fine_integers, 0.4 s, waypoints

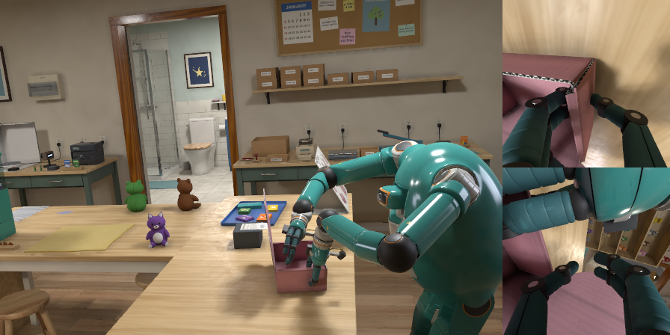R 511 149 133, 27 89 -37, -11 41 91, 21, tips 0 -20 146, 12 19 147, -12 19 147. L 444 132 41, 26 -28 -93, 5 96 -28, 8, tips 0 13 144, 12 -13 144, -12 -12 144. Base. Camera 524 1587 732, 6 -98 -21, -100 -4 -8
51150,14931,13271,856,23817,15617,2144,0,-1960,14551,1151,1895,14666,-1151,1895,14679,44425,13220,4060,128,28489,-4119,783,0,1268,14369,1151,-1268,14404,-1152,-1182,14414,0,0,0

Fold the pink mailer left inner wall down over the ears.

51410,15236,10525,905,23789,15563,2138,0,-1958,14517,1152,1945,14644,-1151,1942,14659,44390,13197,4039,127,28468,-4174,54,0,-762,13377,1151,442,13673,-1152,719,13413,-9,-15,-1
